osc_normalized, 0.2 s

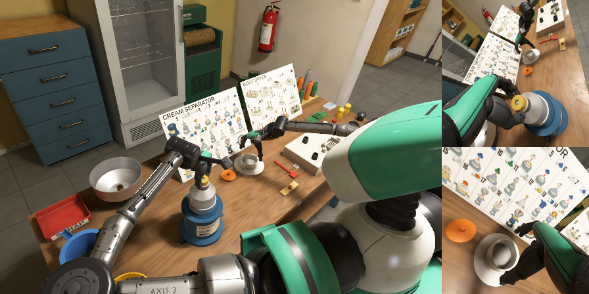R 696 -94 812, 0 0 -100, 94 34 0, 96, tips 15 -9 124, 24 102 125, 7 102 125, -10 40 66, -22 39 59. L 452 219 989, 0 0 -100, -81 59 0, 35, tips 15 -22 124, 24 -72 125, 6 -72 125, -10 -41 66, -21 -39 59. Camera -80 401 1586, 70 -31 -64, -36 -93 6

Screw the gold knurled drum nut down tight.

[0.000, 0.000, 0.000, 0.000, 0.000, 0.000, -0.99, 0.000, 0.000, 0.000, 0.000, 0.000, 0.000, 0.000, 0.000, 0.000, 0.000, 0.000, 0.000, 0.000, 0.000, 0.000, -0.001, -0.001, -0.005, 0.000, 0.000, -0.035, 0.73, 0.000, -0.022, 0.000, -0.002, 0.007, -0.002, 0.000, 0.006, -0.002, 0.000, 0.000, 0.000, 0.000, 0.000, 0.000]
